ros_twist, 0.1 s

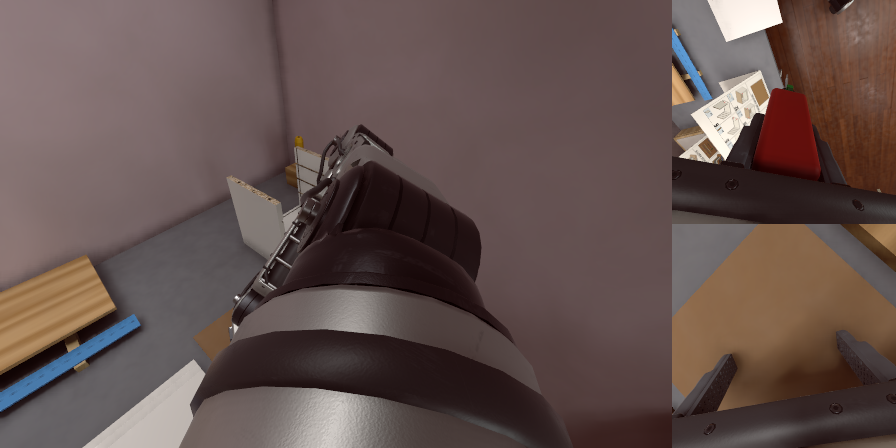R 257 -391 778, 19 -37 -91, -90 -44 0, 108. L 369 72 1231, 15 8 -99, -50 86 -1, 42. Base. Head -80 39. Camera 55 -83 1350, 14 -77 -63, -98 -18 0

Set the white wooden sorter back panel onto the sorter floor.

right_twist: {linear: {x: -0.004, y: -0.001, z: 0.000}, angular: {x: 0.00, y: 0.00, z: 0.00}}
right_gripper: {position: 0.108}
left_twist: {linear: {x: 0.000, y: 0.000, z: 0.000}, angular: {x: 0.00, y: 0.00, z: 0.00}}
left_gripper: {position: 0.032}
cmd_vel: {linear: {x: 0.000, y: 0.000}, angular: {z: 0.00}}
head: {pan: 0.00, tilt: 0.00}
